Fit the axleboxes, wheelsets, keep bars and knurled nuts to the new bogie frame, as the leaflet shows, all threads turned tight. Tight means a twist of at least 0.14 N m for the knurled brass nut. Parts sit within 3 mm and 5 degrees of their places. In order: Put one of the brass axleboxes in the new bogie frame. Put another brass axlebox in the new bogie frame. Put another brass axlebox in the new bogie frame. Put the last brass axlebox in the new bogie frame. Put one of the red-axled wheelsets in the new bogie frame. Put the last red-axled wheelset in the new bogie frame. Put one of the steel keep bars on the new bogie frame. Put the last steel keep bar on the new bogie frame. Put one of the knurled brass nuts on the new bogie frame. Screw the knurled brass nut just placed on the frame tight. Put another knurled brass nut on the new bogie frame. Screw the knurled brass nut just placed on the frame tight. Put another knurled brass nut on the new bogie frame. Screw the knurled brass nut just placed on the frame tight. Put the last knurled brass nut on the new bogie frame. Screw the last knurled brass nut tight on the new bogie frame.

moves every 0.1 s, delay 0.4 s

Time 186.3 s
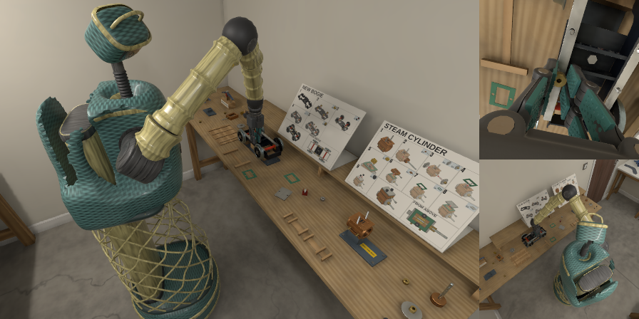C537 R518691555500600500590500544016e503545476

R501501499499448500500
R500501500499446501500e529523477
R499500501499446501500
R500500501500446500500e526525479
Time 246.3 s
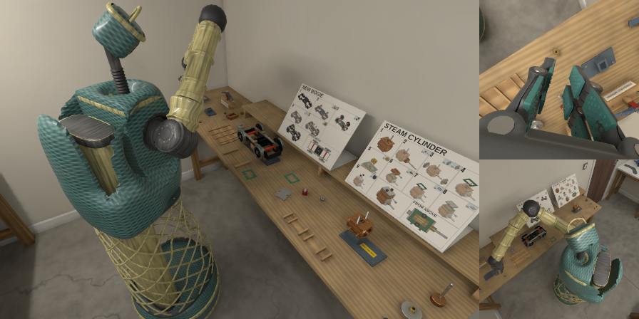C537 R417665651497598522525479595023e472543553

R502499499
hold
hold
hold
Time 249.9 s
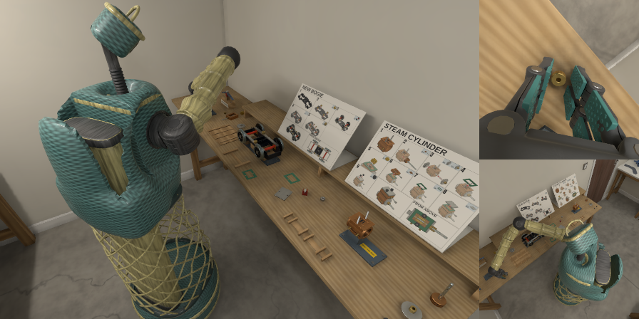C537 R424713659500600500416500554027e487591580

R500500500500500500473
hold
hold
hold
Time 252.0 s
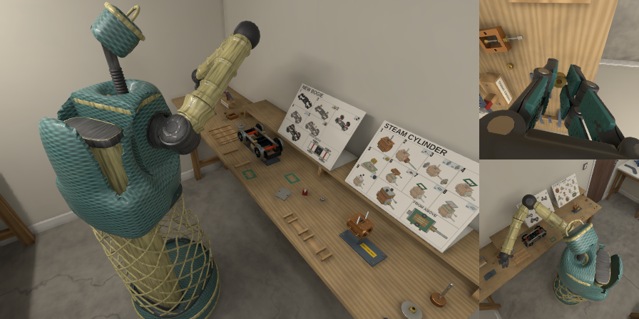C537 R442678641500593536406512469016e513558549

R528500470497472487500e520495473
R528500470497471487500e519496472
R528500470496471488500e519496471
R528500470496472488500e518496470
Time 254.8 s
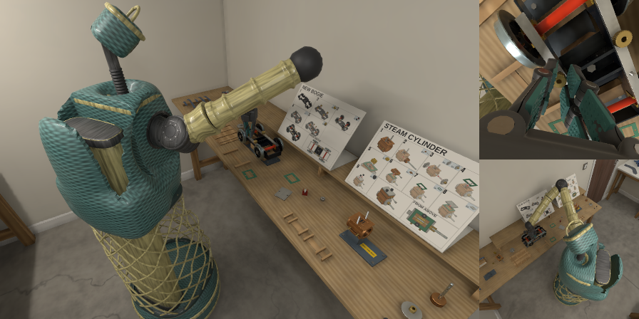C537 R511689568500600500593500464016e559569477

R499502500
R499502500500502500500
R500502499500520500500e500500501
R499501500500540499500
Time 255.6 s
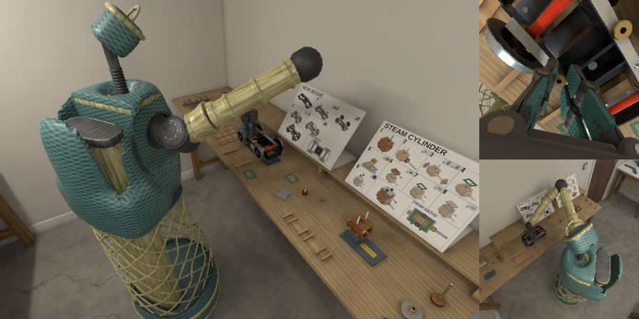C537 R511691568500600500578500437016e558567479

R498500500500552500500e491486509
R498500500501553500500
R499500499501552500500e488485508
R498500500500552500500e488485509
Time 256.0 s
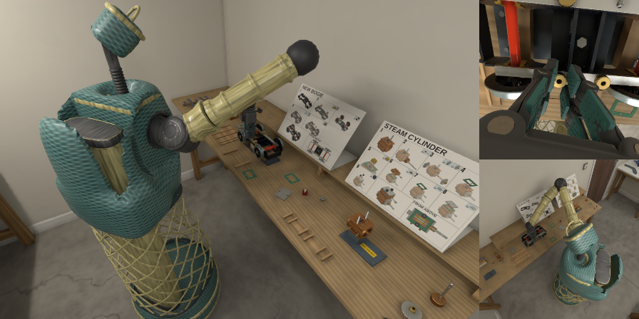C537 R511691568500600500510500401016e554562481

R498500500500552500500e486484512
R498500500500552500500e485482512
R498500500500553499500e484481513
R498500500500554499500
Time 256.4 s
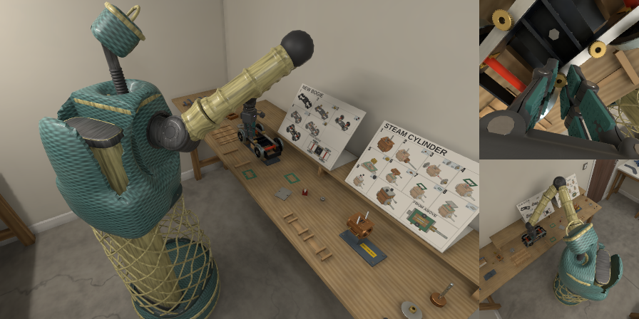C537 R511691568500600500436500423016e550555485

R499499500501554500500
R498499500501554500500e475477517
R498499500500555499500
R498499500500554500500e469476523
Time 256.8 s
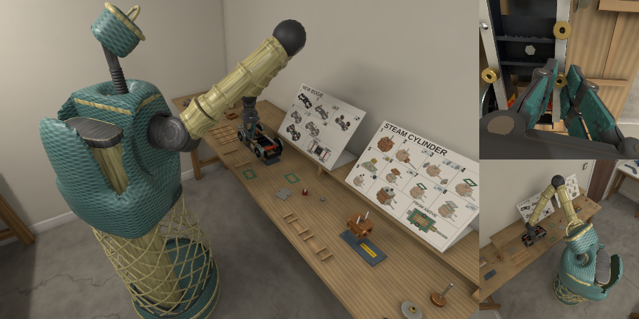C537 R511691568500600500400500494016e542547490

R498499500500554500500e468478523
R498499500500554499500e464478525
R498498500500555499500
R498498501501554499500e461481526
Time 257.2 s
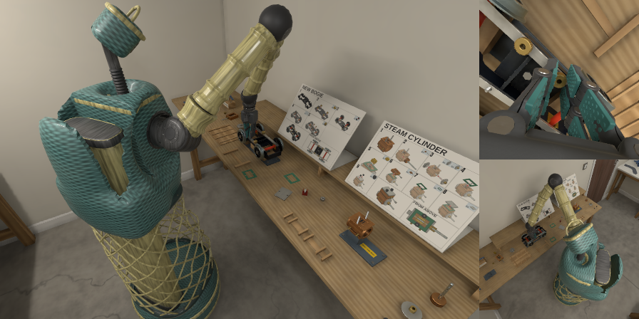C537 R511691568500600500429500570016e530537499

R498498500501554499500
R498498501501554500500
R498498501500554500500e466490523
R498498501500554499500
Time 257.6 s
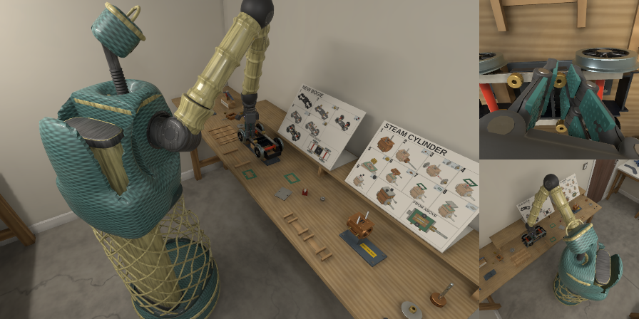C537 R511691568500600500504500600016e514528509

R498498501500546499500e473494517
R498498501500524499500
R498498501501506500500
hold
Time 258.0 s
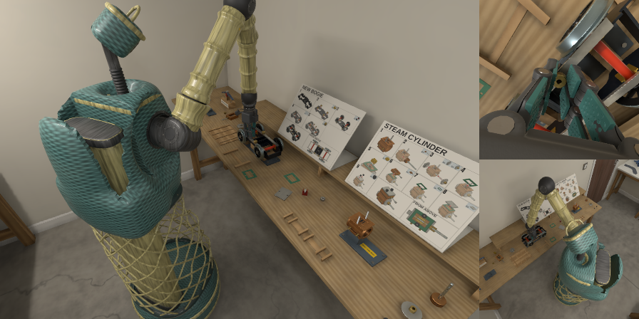C537 R511692568500600500577500564016e499524520

hold
R498493501500500500510
R499489500500496500508
R500490499500476500500
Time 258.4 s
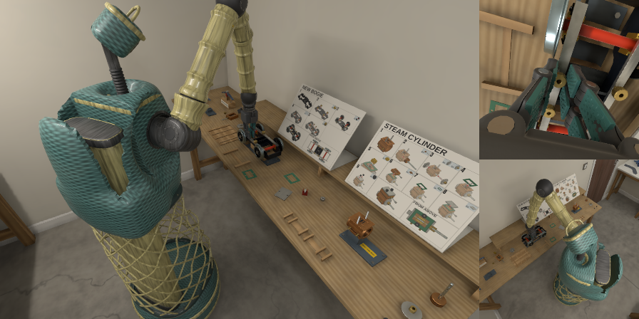C537 R511692568500600500589500546016e496523522

R500497499500456501500
R501501500499447501500e533508478
R501501501499446500500e535511477
R499500500499446500500
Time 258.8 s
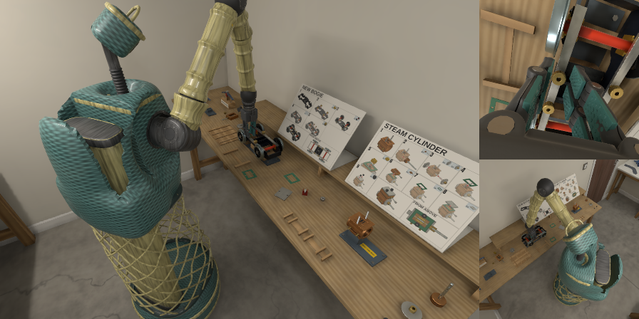C537 R510688568501600500580499559024e498522518

R499500499500446500500e538516475
R500500500500446500500
R500501500499446500500e538521474
R500501500499447500500
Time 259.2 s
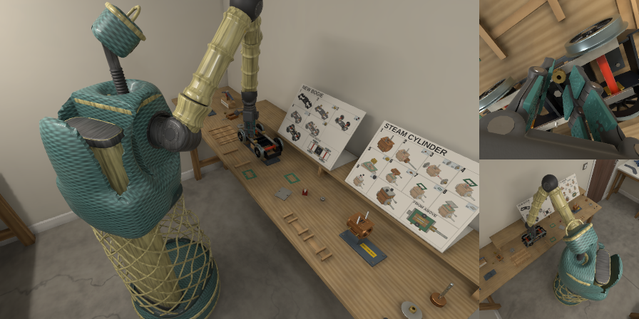C537 R511689568500600500511500599024e512526508

R499500500499447500500e534525476
R499500500499446500500
R499500500499446501500e529525480
R499500501500446501500
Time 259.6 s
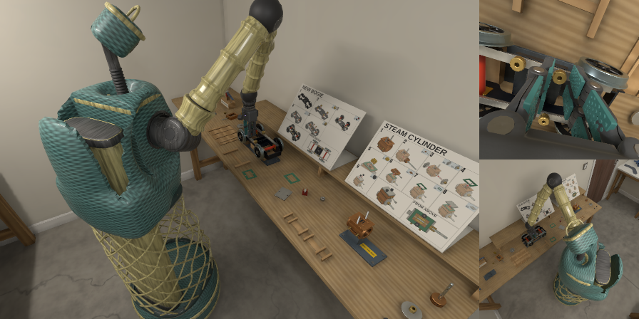C537 R511689568500600500434500575024e529535497

R499501500500446500500e523523484
R499501500499447500500
R499500500499448500500e517520488
R499500500500449500500
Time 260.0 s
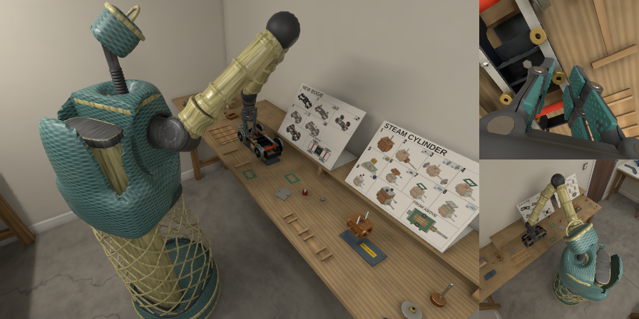C537 R511688568500600500400500501024e542546488

R499500500500449500500e514518490
R499500500499449500500
R500500501499448500500e512517492
R499500500499449501500
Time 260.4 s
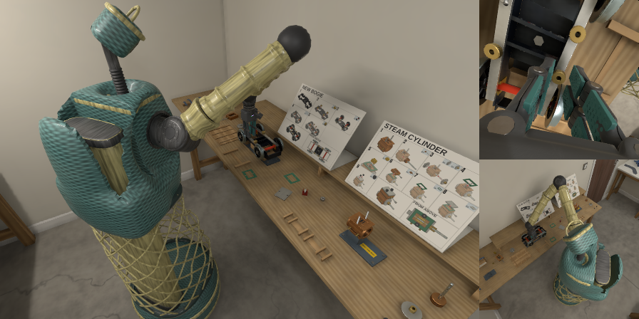C537 R511689568500600500430500428024e550555483

R500500500499449501500e510515492
R500500500500448500500
R499500500500448500500e508513494
R498500500500449500500e510519492
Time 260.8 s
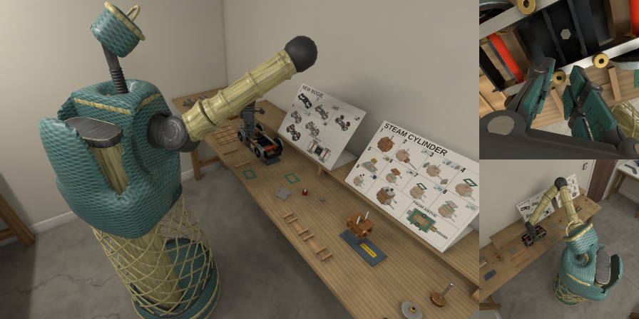C537 R511689568500600500502500400024e555562479

R499500500499450500500e511521492
R500501500499459501500
R500504501500478501500
R499506500
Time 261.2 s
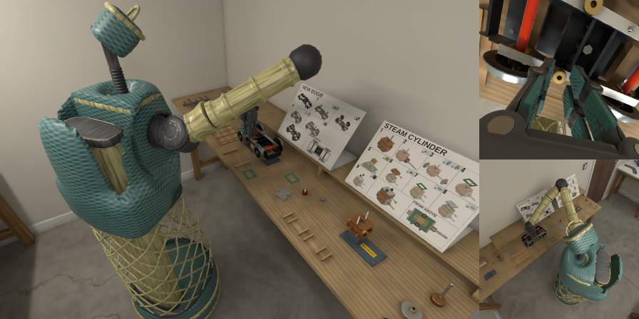C537 R511689568501600500573500432024e559569476

hold
hold
hold
hold
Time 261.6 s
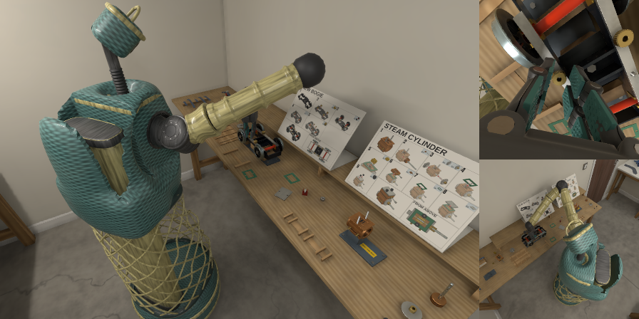C537 R511690568500600500593500464024e561573476

hold
hold
R499499501
hold
hold
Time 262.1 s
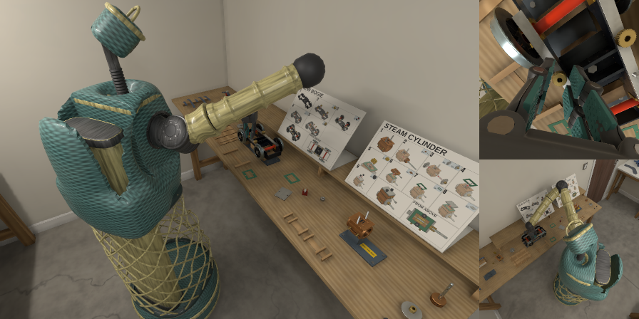C537 R511690568500600500593500464024e561573476

R499500500
hold
R499500500500500499476
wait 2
R497499501
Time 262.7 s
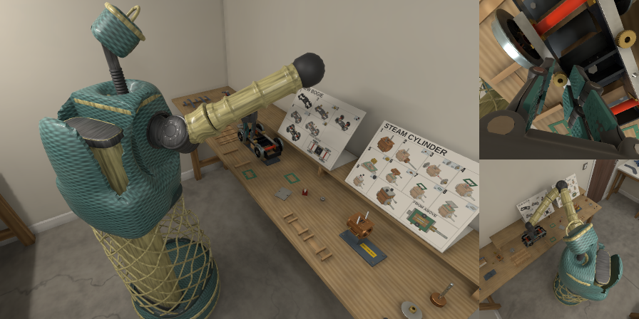C537 R511690568500600500593500464024e561573476

R497499501500501501500
R497499501500517501500e491482507
R497499501501539500500
R497499501501550499500
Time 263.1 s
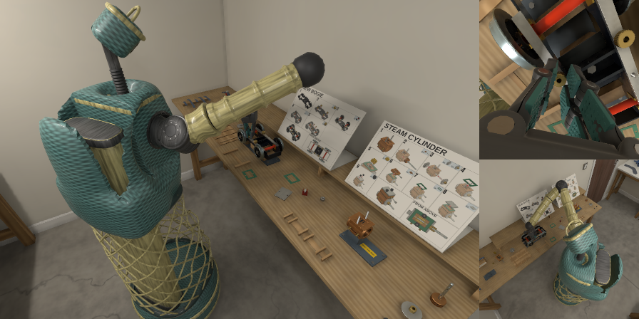C537 R511690568501600500593499464016e561573477

R498499501500551500500
R498499501501551500500e492487507
R498499501501553500500
R498499501501553500500e490486507
